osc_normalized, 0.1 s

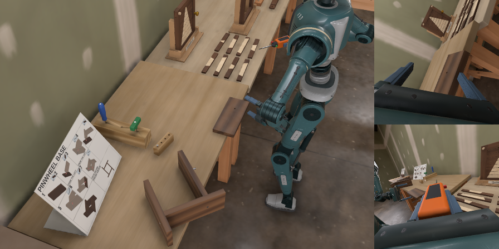R 205 -241 976, 71 71 -1, 71 -71 0, 42. L 270 222 878, 88 -47 -6, -16 -18 -97, 110. Base. Camera 15 1709 2240, 26 -66 -71, -94 -35 -2

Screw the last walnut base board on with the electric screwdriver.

[0.000, 0.000, 0.000, 0.000, 0.000, 0.000, 0.42, -0.021, -0.013, -0.029, 0.063, -0.062, -0.064, -0.99, 0.000, 0.000, 0.000]
